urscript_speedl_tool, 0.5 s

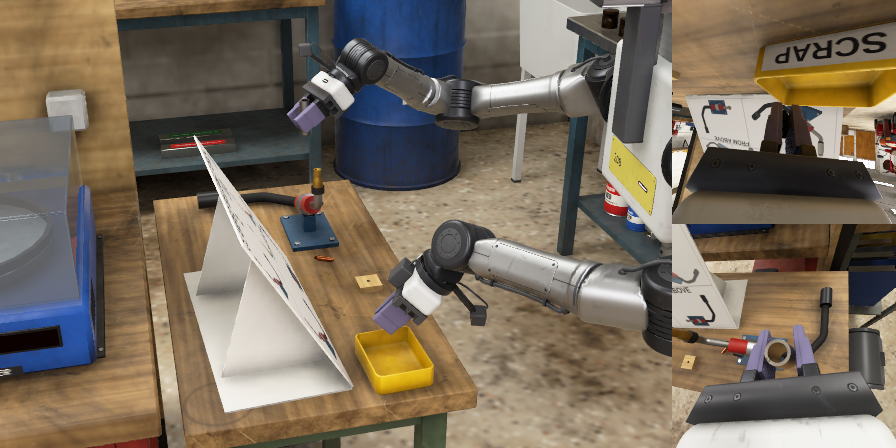R -79 628 1722, -74 56 -37, -45 0 89, 24. L 69 761 1203, -62 77 14, -21 0 -98, 9. Base. Camera 829, -1 45 90, 100 1 0

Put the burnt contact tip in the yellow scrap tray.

speedl(in_tool([0.000, 0.000, 0.000, 0.00, 0.00, 0.00]), a=5) # right
rq_move(255) # right
speedl(in_tool([0.001, 0.049, -0.028, 0.00, 0.00, 0.00]), a=5) # left
rq_move(255) # left
set_base([0.000, 0.000, 0.000])
